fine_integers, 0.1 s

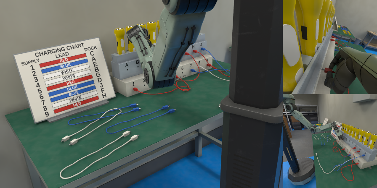R 606 -521 118, 34 -17 -93, -43 -90 1, 1, tips 22 40 129, 24 67 131, 8 55 75, -14 52 67. Base. Camera -285 631 599, 59 -70 -40, -78 -62 -7
60561,-52104,11769,29216,-6570,5726,148,2233,4029,12870,2444,6704,13142,814,5468,7521,-1381,5152,6718,0,0,0

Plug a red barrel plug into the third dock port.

60918,-52198,11752,29218,-6558,5731,43,2310,5043,12382,2609,5689,12540,817,5469,7445,-1384,5147,6731,-2,0,-1
